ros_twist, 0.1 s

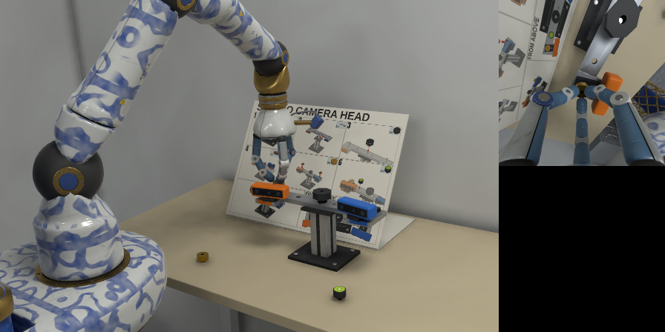R 513 -92 165, -1 -1 -100, -100 8 1, 11, tips 0 -14 147, 11 7 146, -12 7 147. Base. Camera -533 -855 603, 74 60 -30, 61 -79 -7

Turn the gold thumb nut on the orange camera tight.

twist: {linear: {x: 0.001, y: -0.007, z: -0.035}, angular: {x: -0.03, y: -0.06, z: 0.18}}
gripper: {position: 0.012}
thumb: {thumb_x: 0.000, thumb_y: 0.000, thumb_z: 0.000}
index: {index_x: 0.000, index_y: 0.000, index_z: 0.000}
middle: {middle_x: 0.000, middle_y: 0.000, middle_z: 0.000}
cmd_vel: {linear: {x: 0.000, y: 0.000}, angular: {z: 0.00}}
